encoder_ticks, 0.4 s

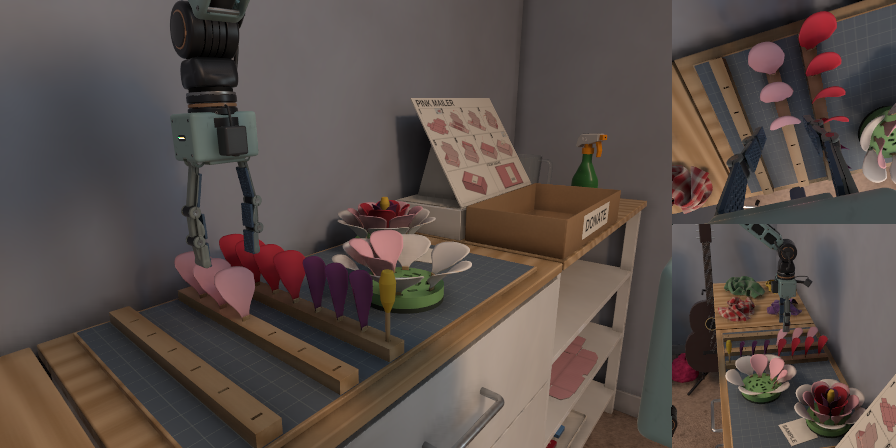R joints -18 49 -19 83 17 52 -5, 603 62 933, -1 -1 -100, 0 -100 1, 66. Torso joints 416. Base. Camera 75 369 1108, 69 -68 -25, -71 -70 -3
1840,2601,1836,2987,2245,2641,1991,66,416,0,0,2048

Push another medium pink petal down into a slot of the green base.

1846,2617,1843,2989,2249,2622,1986,76,416,0,0,2048
